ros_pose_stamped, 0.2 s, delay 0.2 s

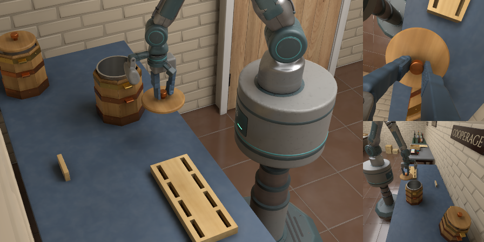R 447 -59 194, 0 0 -100, 96 27 0, 28. Base. Camera 594 1375 1247, -12 -77 -63, -99 16 -1
pose: {position: {x: 0.4471, y: -0.0594, z: 0.1941}, orientation: {x: -0.606, y: -0.796, z: 0.000, w: 0.000}}
gripper: {position: 0.0285}
base: {forward: 0.0000, left: 0.0000, turn_left: 0.000}

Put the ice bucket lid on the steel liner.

pose: {position: {x: 0.4732, y: -0.0889, z: 0.2603}, orientation: {x: -0.606, y: -0.796, z: -0.003, w: -0.001}}
gripper: {position: 0.0004}
